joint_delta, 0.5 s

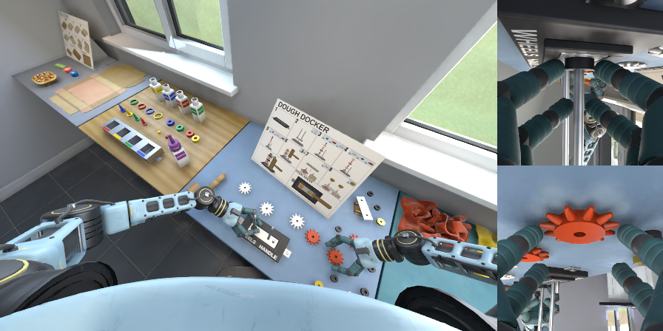R joints 62 84 -126 105 -40 32 -37, 224 -290 26, -5 64 -77, -100 -8 0, 57, tips 18 -37 131, 19 37 131, -19 36 131, -19 -37 131. L joints 33 39 -82 90 -64 41 -6, 300 -9 46, -24 -82 -51, 96 -28 0, 22, tips 18 19 130, 19 -20 130, -19 -13 129, -19 13 130. Torso joints 814. Base. Camera 123 3 703, 56 4 -82, 6 -100 0

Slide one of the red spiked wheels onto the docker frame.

R500499500499501500499501t500500500i500500500m500500500r500500500 L500500499500499500500516t500505501i500491501m500489502r500511501 B500500500
